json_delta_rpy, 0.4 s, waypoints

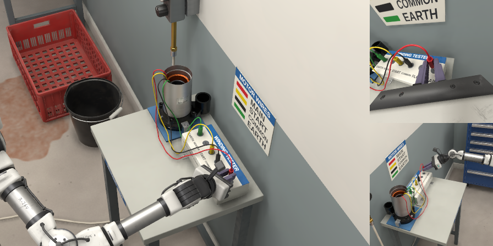R 927 -80 107, 71 54 -46, 61 -80 0, 14. Camera 549 -1136 1547, 15 66 -74, 98 -19 2

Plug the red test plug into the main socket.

{"arm": {"position": {"x": 1.4, "y": -0.4, "z": -6.6}, "grip": 0.00}}
